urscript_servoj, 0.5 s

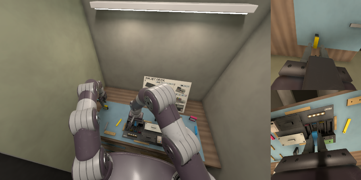R joints -40 52 -10 110 0 28 43, 382 79 125, 0 0 -100, 6 100 0, 15. L joints 25 53 25 53 0 49 -120, 531 407 97, 0 0 -100, -100 10 0, 30. Torso joints 816. Base. Camera 24 18 835, 70 13 -70, 18 -98 0
servoj([-0.6930, 0.9108, -0.1774, 1.9156, 0.0044, 0.4933, 0.7465]) # right
rq_move(215) # right
servoj([0.4327, 0.9286, 0.4328, 0.9257, 0.0028, 0.8548, -2.1030]) # left
rq_move(173) # left
set_torso([0.816])
set_base([0.000, 0.000, 0.0000])

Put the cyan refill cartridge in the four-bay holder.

servoj([-0.6909, 0.9097, -0.1734, 1.9220, 0.0044, 0.4840, 0.7445]) # right
rq_move(255) # right
servoj([0.4293, 0.9229, 0.4359, 0.9311, 0.0029, 0.8519, -2.0998]) # left
set_base([0.000, 0.000, -0.0001])
